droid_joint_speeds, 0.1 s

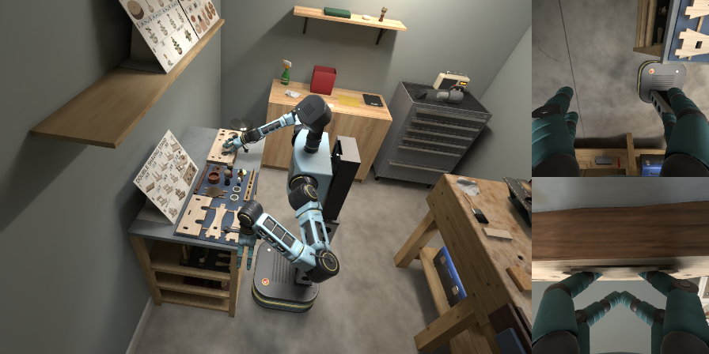R joints -22 81 -8 110 -164 24 157, 522 -426 42, 81 -1 -59, 1 100 0, 38, tips 19 -27 131, 19 27 131, -19 5 125, -19 -6 125. L joints 122 115 -97 134 -83 115 -68, 263 420 218, 0 0 -100, 0 -100 0, 112, tips 19 66 131, 19 -66 131, -19 -66 131, -19 66 131. Torso joints 689. Base. Camera 226 1024 1155, 0 -74 -67, -99 -10 11

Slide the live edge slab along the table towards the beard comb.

[-1.00, -0.68, 1.10, 0.38, 0.31, 0.07, -0.87, 0.79, 0.000, 0.000, 0.000, 0.000, 0.000, 0.000, 0.000, 0.000, 0.000, 0.000, 0.000, 0.000, 0.00, 0.00, 0.00, 0.00, 0.00, 0.00, 0.00, 0.00, 0.000, 0.000, 0.000, 0.000, 0.000, 0.000, 0.000, 0.000, 0.000, 0.000, 0.000, 0.000, 0.001, 0.000, 0.000, 0.00]
